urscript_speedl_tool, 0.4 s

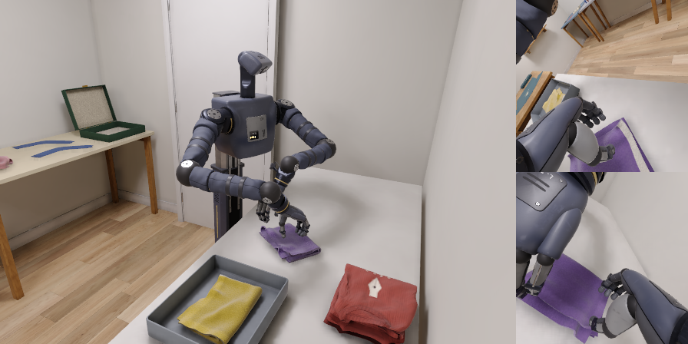R 134 651 1064, 0 100 4, 89 -1 46, 46, tips 15 17 124, 21 77 125, 4 77 125, -13 78 121, -28 80 110. L 59 652 1191, 12 99 -3, 87 -9 49, 46, tips 15 -16 124, 21 -77 125, 4 -77 125, -13 -78 122, -27 -80 110. Base. Camera 742, 1 36 93, 100 -2 0

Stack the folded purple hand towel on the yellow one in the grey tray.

speedl(in_tool([-0.016, 0.089, -0.015, 0.26, 0.01, 0.01]), a=5) # right
rq_move(133) # right
set_thumb([0.000, 0.000, 0.000]) # right
set_index([0.000, 0.000, 0.000]) # right
set_middle([0.000, 0.000, 0.000]) # right
set_ring([0.000, 0.000, 0.000]) # right
set_little([0.000, 0.000, 0.000]) # right
speedl(in_tool([-0.016, 0.097, -0.005, 0.25, 0.04, -0.01]), a=5) # left
rq_move(132) # left
set_thumb([0.000, 0.000, 0.000]) # left
set_index([0.000, 0.000, 0.000]) # left
set_middle([0.000, 0.000, 0.000]) # left
set_ring([0.000, 0.000, 0.000]) # left
set_little([0.000, 0.000, 0.000]) # left
set_base([0.000, 0.000, 0.000])
